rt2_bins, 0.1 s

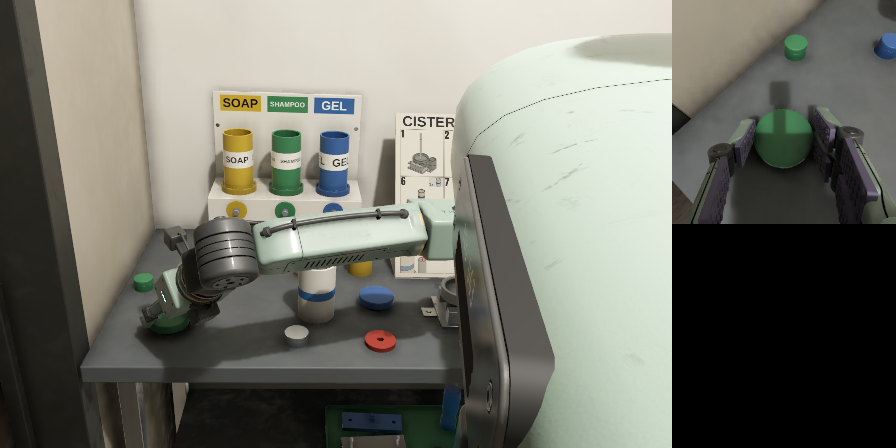R 559 549 30, 48 53 -69, 74 -67 0, 55. Camera -146 216 518, 90 11 -41, 14 -99 4

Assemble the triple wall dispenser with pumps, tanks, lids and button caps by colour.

0 128 127 133 128 128 128 163
